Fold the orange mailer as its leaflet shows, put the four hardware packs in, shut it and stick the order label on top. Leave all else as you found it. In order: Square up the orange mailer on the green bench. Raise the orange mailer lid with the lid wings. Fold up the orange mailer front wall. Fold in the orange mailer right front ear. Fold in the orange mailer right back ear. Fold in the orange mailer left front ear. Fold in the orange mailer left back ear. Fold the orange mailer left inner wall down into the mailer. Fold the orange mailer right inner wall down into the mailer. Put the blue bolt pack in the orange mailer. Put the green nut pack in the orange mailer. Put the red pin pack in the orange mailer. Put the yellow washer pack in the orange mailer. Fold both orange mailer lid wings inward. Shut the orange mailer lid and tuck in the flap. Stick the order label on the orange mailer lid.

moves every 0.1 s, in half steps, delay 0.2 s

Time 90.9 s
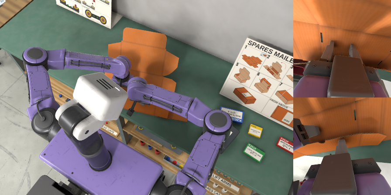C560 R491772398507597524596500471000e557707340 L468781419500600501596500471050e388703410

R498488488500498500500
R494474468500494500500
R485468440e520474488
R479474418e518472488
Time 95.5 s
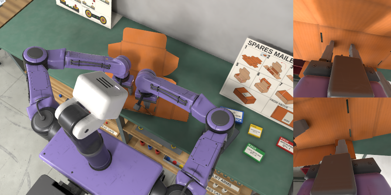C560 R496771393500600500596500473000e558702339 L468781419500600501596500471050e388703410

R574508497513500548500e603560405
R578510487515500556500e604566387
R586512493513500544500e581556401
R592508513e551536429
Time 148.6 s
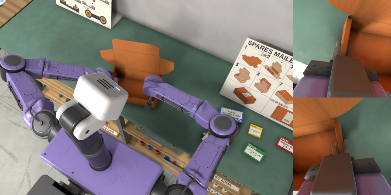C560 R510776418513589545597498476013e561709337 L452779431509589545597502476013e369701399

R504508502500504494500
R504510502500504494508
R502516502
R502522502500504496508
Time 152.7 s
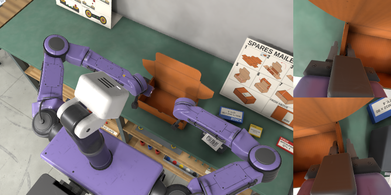C560 R548772386528588538584496446028e586701305 L496771417519589542585506448028e410690413

R570424497478428492500e521488424 L400400469447582551500e426480479
R596448495470402492519e521504420 L398426467449580549500
R616474492464382491500e517516432 L422454475460558535500
R628490492460370489512e511522456 L454476485476536520500
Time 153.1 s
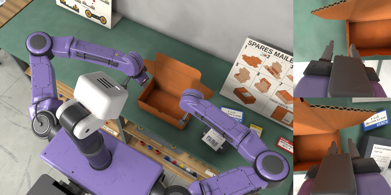C560 R553757386523590537592492462038e588696298 L487750414509597521564510424050e399683409

R630504492460366489500e506524482
R628514492460366489510e500522508
R616530490462372491500e496524528
R600544493466380490508
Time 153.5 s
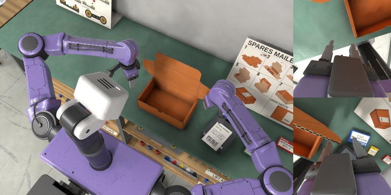C560 R569754385508595529597486518064e591699289 L477744411498600504542504409050e395682408

R580556493468392490500
R564562495472406490500
R542548497480432492500
hold
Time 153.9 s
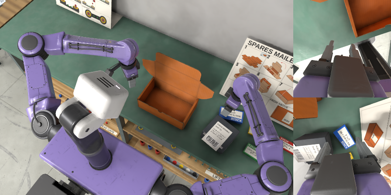C560 R588759384498600509557493582082e590702295 L477744411497600503540503409050e395682408

hold
R502504498
hold
hold
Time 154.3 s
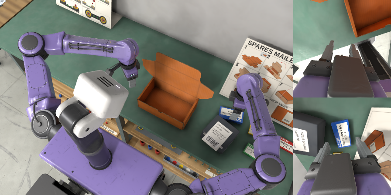C560 R593765383499600500531500595082e588705300 L477744411497600502540503409050e395682408

R500518502500498500500
R500536504
R500558504
R500568504500498500500
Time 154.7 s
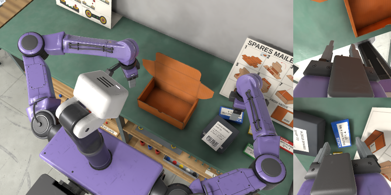C560 R594766383500600500530500595082e588705299 L477744411497600502540503409050e395682408

R502570502
R500562500
R500544500
Re498518502
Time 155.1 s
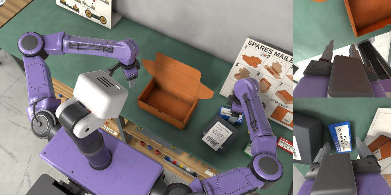C560 R594774384500600500529500596082e588708301 L477744411497600502540503409050e395682408

hold
hold
hold
R500500500500500500475
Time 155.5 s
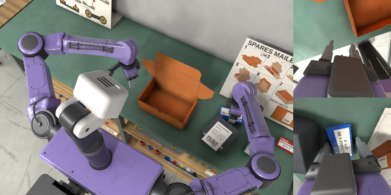C560 R594781384500600500528500596082e587711302 L477744411497600502540503409050e395682408

hold
hold
hold
hold
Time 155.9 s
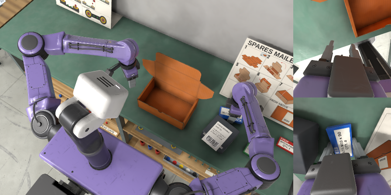C560 R594781384500600500529500596059e587711302 L477744411497600502540503409050e395682408

R500500500500500500497
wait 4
R500500498
hold
hold
hold
R500468498
R500434498
R498394498502504500500
R490372496502508500500e506448486 L498498498
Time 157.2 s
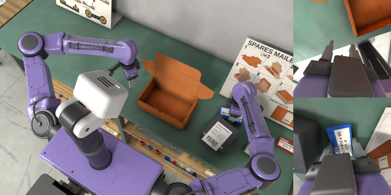C560 R594780384500600499529501596060e587711301 L477744411497600502540503409050e395682408

R464372483500510500500e508448474
R434384465500512500500e509452464
R395420443500514500500e511458450
R365454428500514500500e511470444
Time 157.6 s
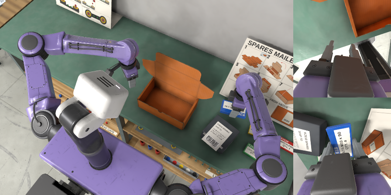C560 R592764383500600500532500595060e589704299 L477744411497600502540503409050e395682408

R343480420498516500500e509480450
R331492424498516500500
R327498460498516502500
R328500506498516502500
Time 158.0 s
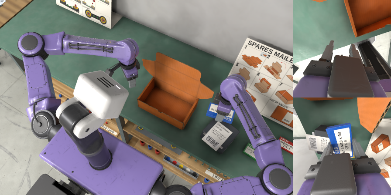C560 R571754372501600501539499592060e590698291 L477744410497600502540503409050e395682408

R339500558498514502500e462474621
R353504596500514502500e442482649
R372520610500514502500e434498645
R389544606e428518635
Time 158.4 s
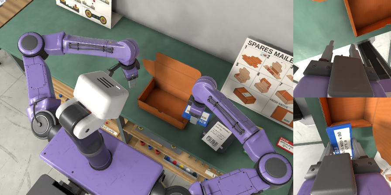C560 R546754373501600500547500588060e588694298 L477744410497600503540503409050e395682408

R419578577500508500500e441540601
R449606549502504500500e463558563
R474618522e480566534
R490612508
